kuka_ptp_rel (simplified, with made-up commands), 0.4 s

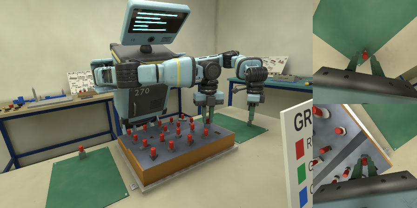R joints 119 -2 -93 70 -85 88 -79, 510 75 103, -1 1 -100, 48 88 0, 15. L joints 126 55 -111 93 -84 78 -113, 530 353 57, -1 0 -100, -51 86 0, 34. Torso joints 424. Base. Camera 965 -391 378, -86 43 -29, 47 88 -7

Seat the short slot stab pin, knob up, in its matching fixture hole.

R: PTP_REL {A1 -0.85, A2 -0.05, A3 -0.53, A4 -0.08, A5 -0.62, A6 -0.74, A7 -0.05}
R: GRIP(11.4)
L: PTP_REL {A1 -1.00, A2 -0.13, A3 -0.16, A4 -0.23, A5 -0.53, A6 -0.95, A7 0.01}
